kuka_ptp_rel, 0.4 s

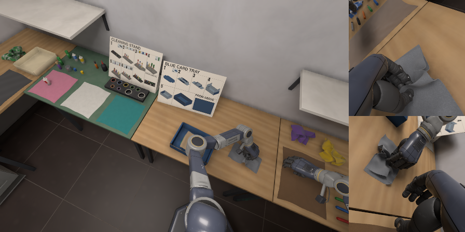R joints 67 74 -80 104 87 -65 -40, 485 -210 143, 24 -10 -97, 36 93 0, 39, tips 14 20 124, 21 74 125, 4 74 125, -13 74 122, -28 76 109. L joints 15 72 -90 56 110 -64 -69, 521 -20 15, -1 0 -100, 18 98 0, 0, tips 15 -44 121, 21 -58 124, 4 -57 124, -13 -55 122, -28 -56 109. Torso joints 500. Base. Camera 61 334 1004, 48 15 -86, 37 -93 5

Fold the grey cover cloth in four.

R: GRIP(39.6)
L: PTP_REL {A1 0.20, A2 0.69, A3 0.38, A4 0.64, A5 -0.01, A6 -0.55, A7 0.76}
L: SET_index({index_x 0.7, index_y 0.9, index_z 0.0})
L: SET_middle({middle_x 0.4, middle_y 1.1, middle_z -0.2})
L: SET_ring({ring_x 0.0, ring_y 1.3, ring_z 0.0})
